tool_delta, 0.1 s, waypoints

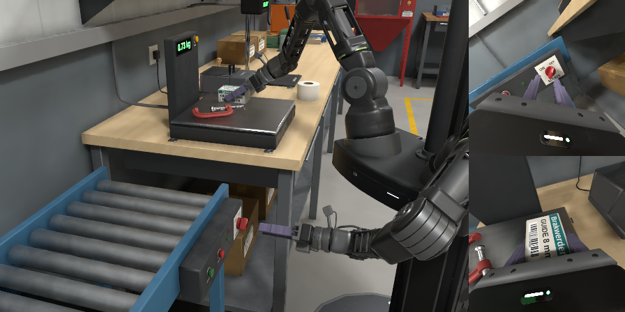R -11 463 1664, -79 56 25, 30 0 95, 75. L 89 691 1053, -91 7 40, 34 68 65, 32. Camera 1451, 0 40 92, 100 0 0

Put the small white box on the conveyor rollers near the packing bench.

R501500499500500500461 L500500500
